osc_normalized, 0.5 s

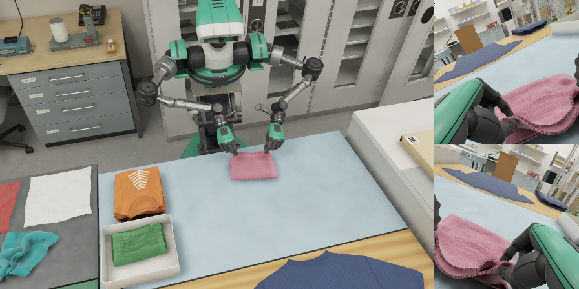R 567 -2 861, 33 29 -90, 95 -9 31, 0, tips 11 37 123, 17 52 124, 6 45 63, -10 43 56, -22 42 51. L 580 144 861, 27 -34 -90, -95 8 -31, 0, tips 17 -38 123, 18 -55 124, 6 -45 63, -10 -43 56, -22 -41 51. Base. Camera 1677 -273 2077, -69 11 -71, 17 99 -1

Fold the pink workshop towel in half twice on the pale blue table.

[0.174, -0.045, 0.194, 0.010, -0.006, 0.015, 1.00, 0.000, 0.000, 0.000, 0.000, 0.000, 0.000, 0.000, 0.000, 0.000, 0.000, 0.000, 0.000, 0.000, 0.000, 0.000, 0.178, -0.017, 0.192, -0.006, -0.013, 0.000, 1.00, 0.000, 0.000, 0.000, 0.000, 0.000, 0.000, 0.000, 0.000, 0.000, 0.000, 0.000, 0.000, 0.000, 0.000, 0.000, 0.000, 0.000, 0.000]
